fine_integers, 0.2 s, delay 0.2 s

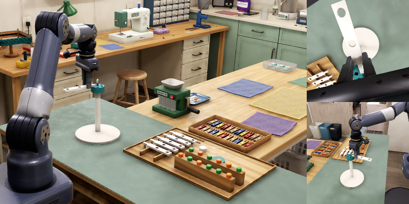R 529 263 247, 0 1 -100, 18 98 1, 22. Base. Camera -689 -1161 869, 71 61 -35, 66 -75 4
52861,26318,24679,-2824,-31243,-95,2175,0,0,0

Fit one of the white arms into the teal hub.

52841,26289,24532,-2824,-31240,-93,0,1,-15,1
